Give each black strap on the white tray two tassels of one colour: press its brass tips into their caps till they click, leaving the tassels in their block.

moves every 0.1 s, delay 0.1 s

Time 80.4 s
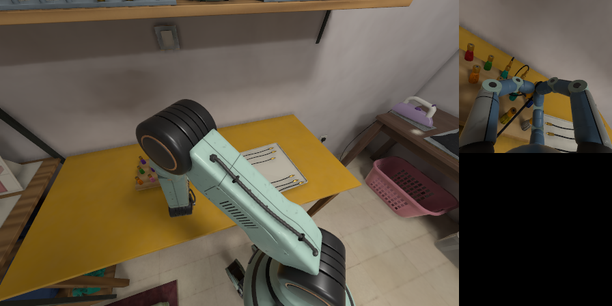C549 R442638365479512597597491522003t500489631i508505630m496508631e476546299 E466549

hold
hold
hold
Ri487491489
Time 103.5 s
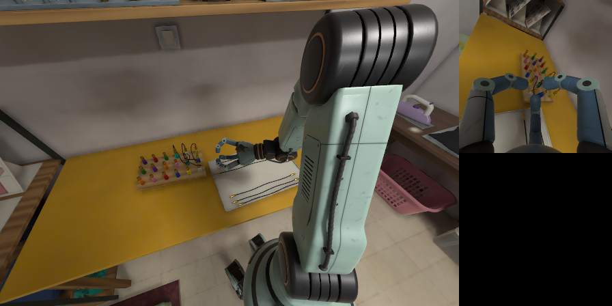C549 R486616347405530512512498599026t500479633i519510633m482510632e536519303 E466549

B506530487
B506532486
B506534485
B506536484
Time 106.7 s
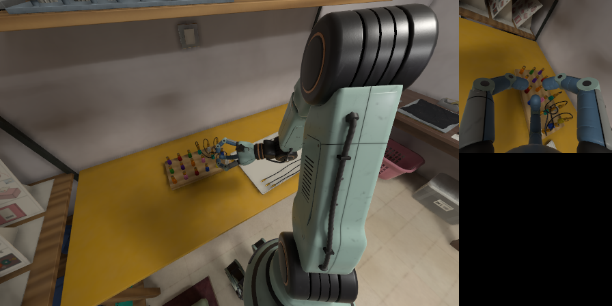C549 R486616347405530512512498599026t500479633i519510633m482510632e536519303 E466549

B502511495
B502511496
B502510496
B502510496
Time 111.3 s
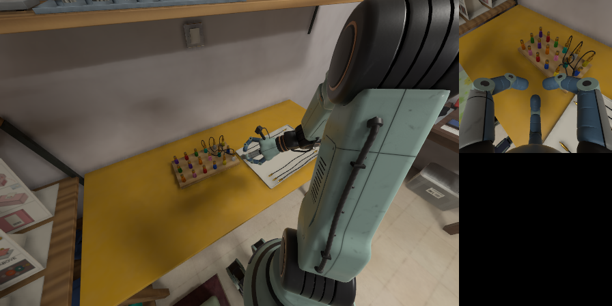C549 R517624354425564517558551564026t500479633i518510633m482510632e542515296 E466549

R529513508474522487500
R527514508476524487500
R526515508478524487500
R525517507479525487500
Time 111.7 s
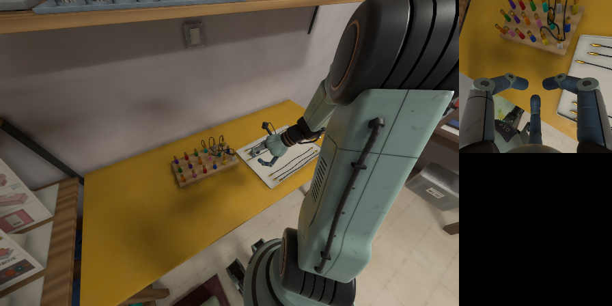C549 R530630358443581512582554519026t500479633i518510633m482510632e542515296 E466549

R524519507481526487500
R523520507482527486500
R522522507483528487500
R521526506486528487500
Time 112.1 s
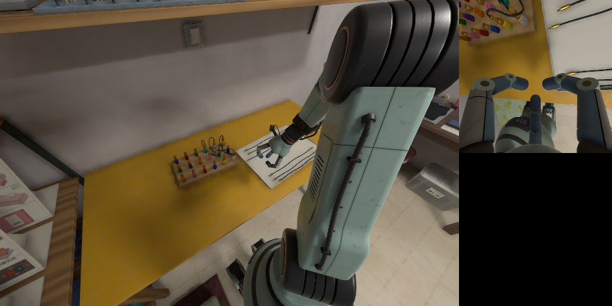C549 R539638360461592507589539476026t500479633i518510633m482510632e542517300 E466549

R520530506487528487500
R518535505488528487500
R516539505489527488500
R513543504490524489500
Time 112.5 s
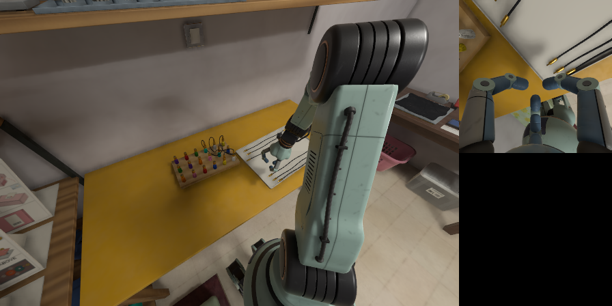C549 R549653363480598501575515435026t500479633i518510633m482510632e543522310 E466549

R509544502492520491500
R505537501495512494500
R502528500498505497500
R500515500
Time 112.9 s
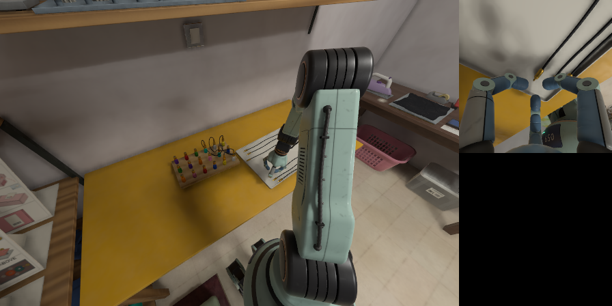C549 R553671363490599493557500418026t500479633i518510633m482510632e545535325 E466549

hold
R500500499
hold
R501500500
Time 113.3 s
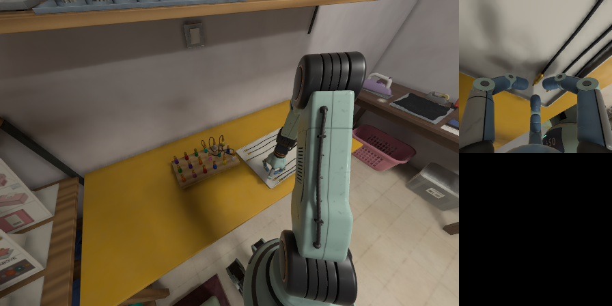C549 R553672363491599494557500418026t500479633i518510633m482510632e545535326 E466549

R505501500500501500500
R508503500
R506503500
hold
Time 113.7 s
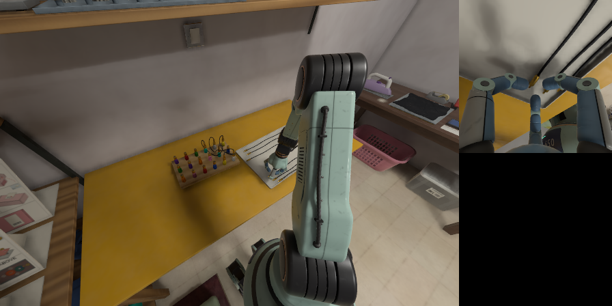C549 R555673363491599494556500417026t500479633i518510633m482510632e546536326 E466549

hold
hold
R500503501t500501499i498499499m502499499
R500506502500501501500t500506497i491495495m508495496
R500508501t500502499i497498498m503498499
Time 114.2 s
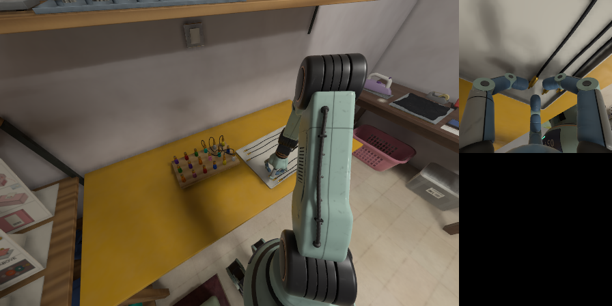C549 R555674364490599494556500417024t500479632i518510632m483510632e546537327 E466549

R500509500500500500500t500507497i491495495m509495495
R500508500t500500501i500500501m500500501
R500505500t500505497i493496496m507496496
R500502500t500498502i502501503m498501503
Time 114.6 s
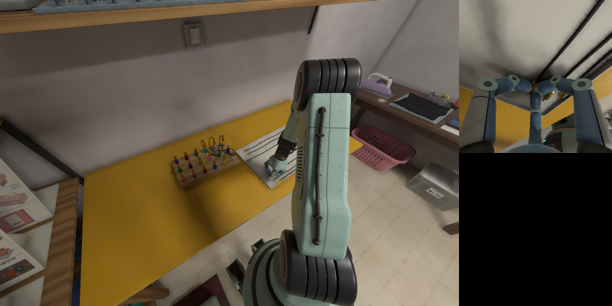C549 R555677364490599494556500417011t500485630i511506629m490506629e547539329 E466549

Rt500501500i499499500m501499500
Rt500502500i499499500
Rt500501501i500500501m500500501
Rt500501500i499500500m501499500
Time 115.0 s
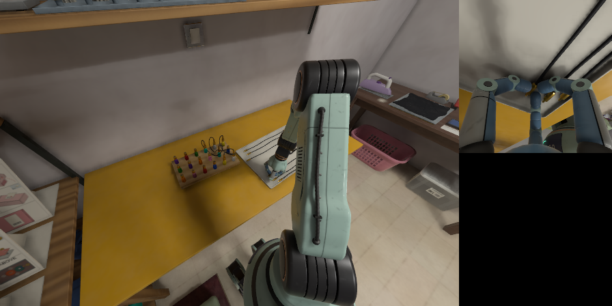C549 R555678364490599494556500417011t500485631i511506630m490506630e547539329 E466549

R500501500t500503499i496498498m504497498
R500502500t500504498i495497497m505496497
Rt500505497i494496496m506496496
Rt500506497i494495495m506495495
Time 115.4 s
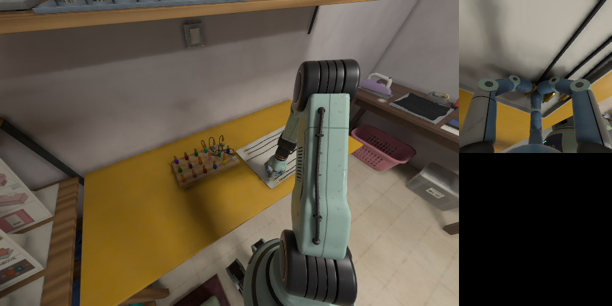C549 R555678364490599494556500417008t500485631i509506630m492506630e547540329 E466549

R500502500t500507496i493494494m507494494
Ri492494494
Rt500508496m506493494
R499502500t500509495i490493492m507492492
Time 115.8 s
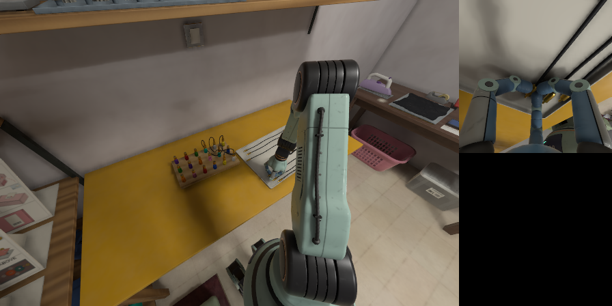C549 R555678364490599494556500417006t500486630i509506630m494506629e547540330 E466549

Rt500510494i489492491m509491491
Ri489491490
hold
R500503500m507490491
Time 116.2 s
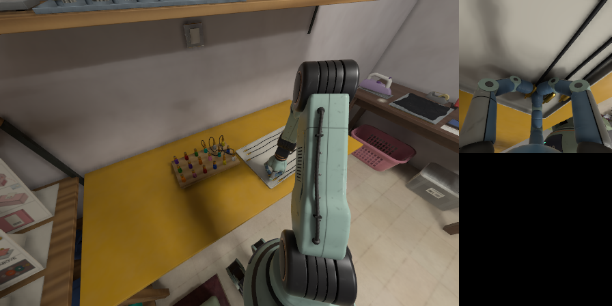C549 R555678364490599494556500417005t500487630i508506629m495506629e547540330 E466549

hold
hold
hold
R497490498
R494478495
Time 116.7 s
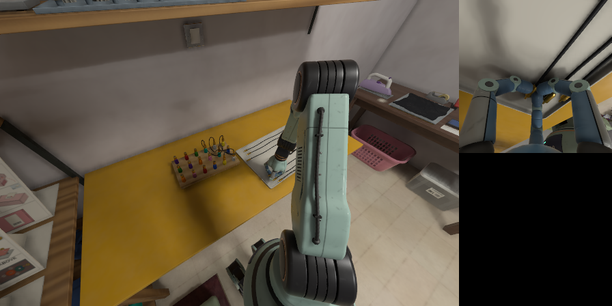C549 R555678364490599494556500417005t500487630i508506630m495506629e546538329 E466549

R487469491501498500500
R480464485503496500500
R473460480504494500500
R467459475505492500500i490490490m507489490
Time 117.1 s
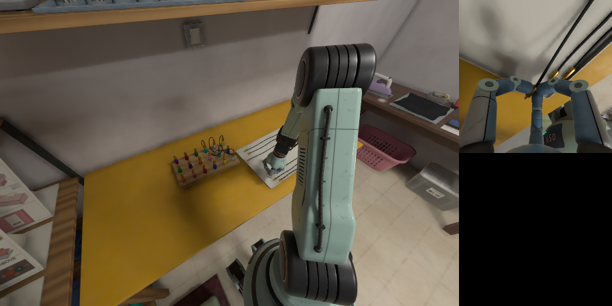C549 R548664359491600497559503419005t500487630i508506630m495506629e540526314 E466549

R462460472506490501500
R460462470507488501500
R458464470508486501500
R455466471509484502500
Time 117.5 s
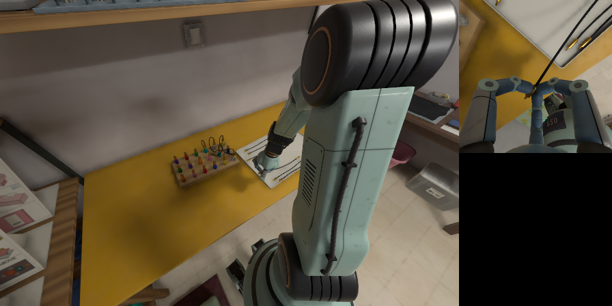C549 R533648349491599505569510429005t500487630i508506630m495506629e534515296 E466549

R451469479510482503500
R448473488511481504500m506489491
R444476493511480505500
R441478493511479506500
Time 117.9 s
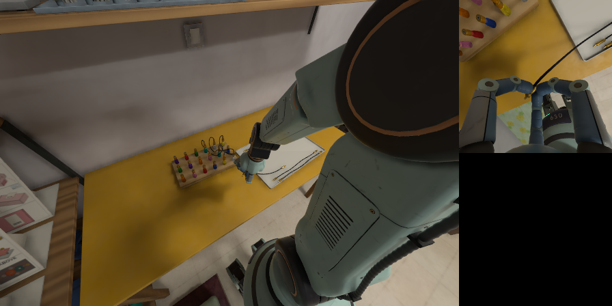C549 R512635340485597518585522452005t500487630i508506630m495506629e533509272 E466549

R441481490511479506500
R441483486511480506500
R440484482511479507500t500512494i487491489m511491490
R440485480511479508500
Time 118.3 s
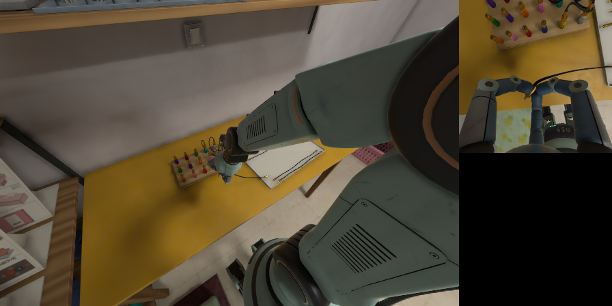C549 R486626335472592528593533484005t500487630i508506630m495506629e536508265 E466549

R441487477511480508500
R441488475512481508500
R441489473513481508500
R441489471515482509500
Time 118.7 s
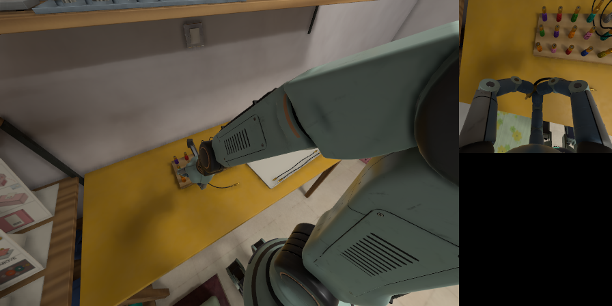C549 R458620325452581532588543523004t500488630i508506631m495507630e536508268 E466549

R445490472516484509500
R449491474516485509500
R456493482517488509500
R462496492519492509500
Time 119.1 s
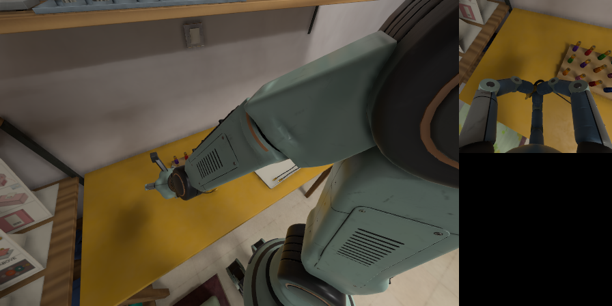C549 R438617316437569537576543549004t500488630i508506631m495507630e531509272 E466549

R467502514521497508500
R471508536523502506500
R485513551525507504500
R500516558526511502500
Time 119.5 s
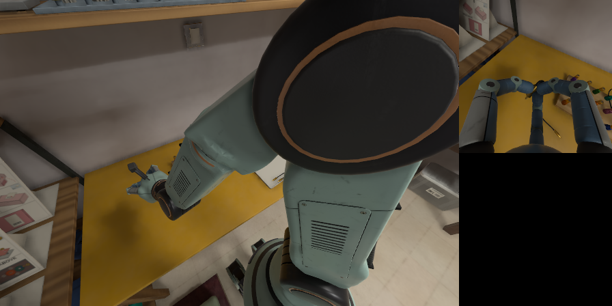C549 R423617322429548552569533564004t500488630i508506631m495507630e513514278 E466549

R510518560526512501500
R513520559525512500500
R513522556524512499500
R513525553521512498500
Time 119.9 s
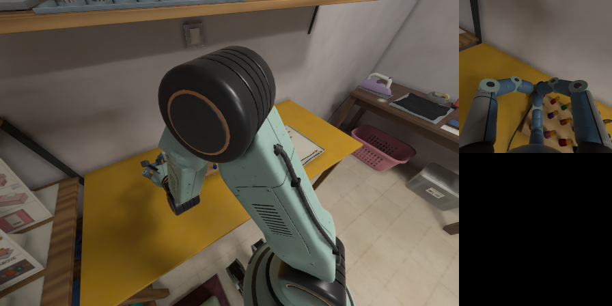C549 R426623347439524576579510560004t500488630i508507631m495507630e493527291 E466549

R511526543516510498500
R509527532511508499500
R507526521
R504522512502502499500
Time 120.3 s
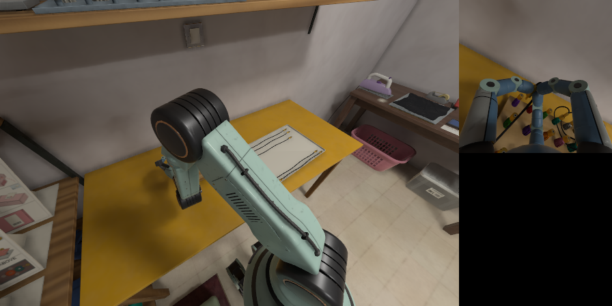C549 R431633366451505587587494549004t500488630i508507631m495507630e480546304 E466549

R502513505
R501504501500500500500
R500501500
hold
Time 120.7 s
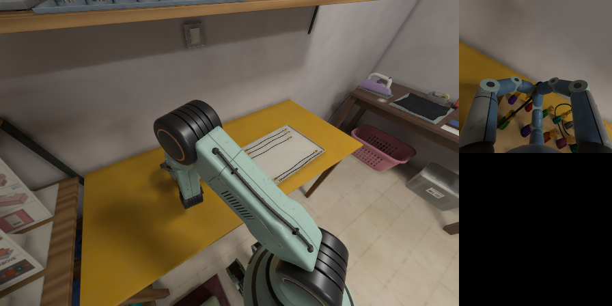C549 R432639370453504588588493548004t500488630i508507631m495507630e478552308 E466549

hold
hold
hold
hold
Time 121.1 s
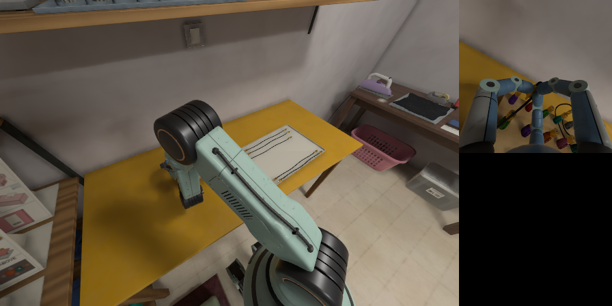C549 R432639370453504588588493548004t500488630i508507631m495507630e478552308 E466549

hold
hold
hold
hold
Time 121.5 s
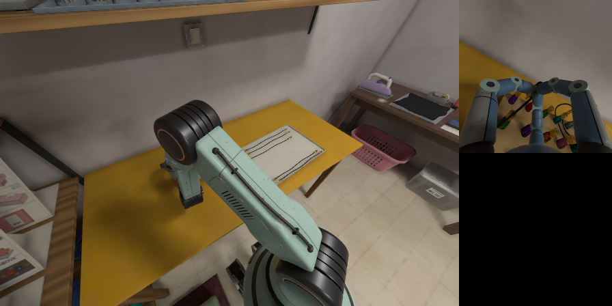C549 R432639370453504588588493548004t500488630i508507631m495507630e478552308 E466549

R501506499501500501500
R501513498502500502500
R500519498
R499520499
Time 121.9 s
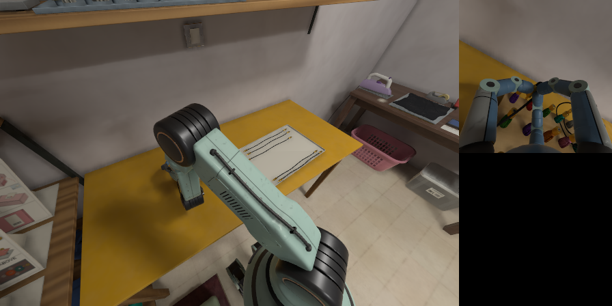C549 R432642369453502588588493547004t500488630i508507631m495507630e476555309 E466549

R500516500
R501511500
R500505500
hold
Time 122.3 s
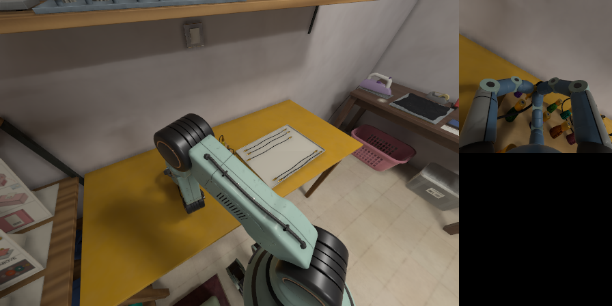C549 R432649369453502588588493547004t500488630i508507631m495507630e473562311 E466549

hold
hold
hold
hold
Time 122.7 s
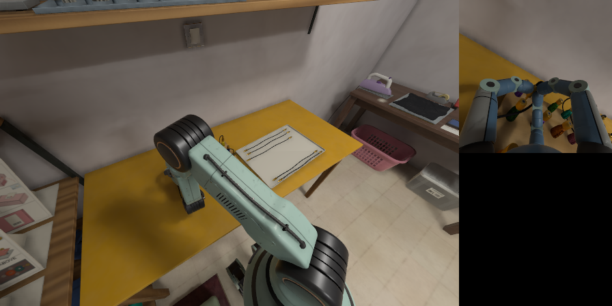C549 R432649369453502588588493547004t500488630i508507631m495507630e473562311 E466549

hold
R500503499501500501500
R500505499
R500505501
